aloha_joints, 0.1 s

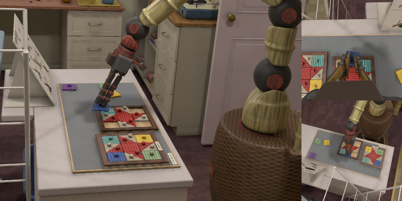R joints 11 -2 37 100 19 24 -35, 612 -77 98, 40 5 -92, 14 -99 0, 13. Torso joints 181. Camera 698 1558 795, -15 -91 -39, -99 12 8
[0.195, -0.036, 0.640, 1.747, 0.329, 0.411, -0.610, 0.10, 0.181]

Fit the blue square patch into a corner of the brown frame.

[0.176, -0.097, 0.683, 1.779, 0.429, 0.438, -0.820, 0.08, 0.181]
